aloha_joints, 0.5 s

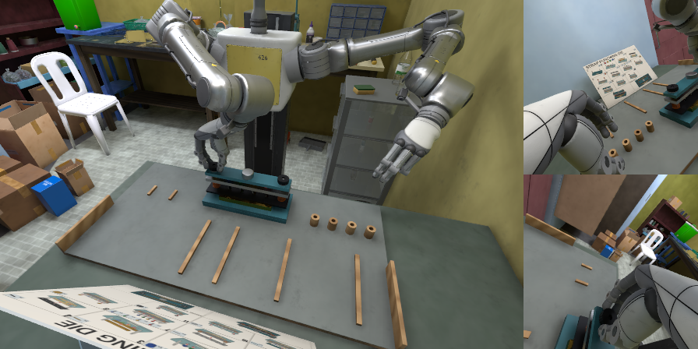R joints 115 11 -113 48 -59 109 -26, 613 44 127, 0 0 -100, -29 -96 0, 22, tips 16 32 134, 26 70 135, 7 71 136, -11 45 61. L joints 83 113 -88 120 122 -25 -3, 550 460 151, 17 -33 -93, -93 26 -27, 37, tips 14 -24 134, 25 -77 135, 7 -77 135, -11 -43 71. Torso joints 619. Base. Camera 1084 299 517, -75 -20 -63, -27 96 2
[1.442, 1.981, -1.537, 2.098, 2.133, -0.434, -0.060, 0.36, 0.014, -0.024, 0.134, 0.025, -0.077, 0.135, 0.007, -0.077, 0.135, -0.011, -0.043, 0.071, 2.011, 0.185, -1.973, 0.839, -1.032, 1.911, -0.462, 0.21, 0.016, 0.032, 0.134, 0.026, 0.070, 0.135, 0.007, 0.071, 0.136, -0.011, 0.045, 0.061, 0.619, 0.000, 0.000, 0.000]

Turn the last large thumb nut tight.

[1.442, 1.981, -1.538, 2.097, 2.137, -0.434, -0.064, 0.36, 0.014, -0.024, 0.134, 0.026, -0.077, 0.135, 0.007, -0.077, 0.135, -0.011, -0.043, 0.071, 2.011, 0.183, -1.973, 0.835, -1.030, 1.914, -0.461, 0.23, 0.016, 0.031, 0.134, 0.026, 0.071, 0.135, 0.007, 0.072, 0.136, -0.011, 0.047, 0.060, 0.619, 0.000, 0.000, 0.001]
